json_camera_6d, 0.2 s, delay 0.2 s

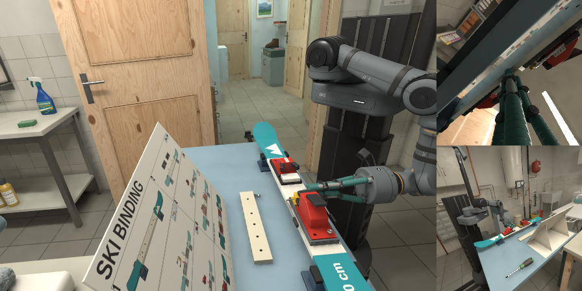R 256 120 661, -100 8 1, 3 45 -89, 10. Base. Camera 471, -7 -89 -45
{"arm": {"position": [0.256, 0.120, 0.661], "rotation": [0.072, 0.890, 0.450, 0.030, 0.449, -0.893], "gripper": 0.010}, "base": [0.000, 0.000, 0.000]}

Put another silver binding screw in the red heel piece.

{"arm": {"position": [0.256, 0.115, 0.658], "rotation": [0.072, 0.890, 0.450, 0.030, 0.449, -0.893], "gripper": 0.000}, "base": [0.000, 0.000, 0.000]}
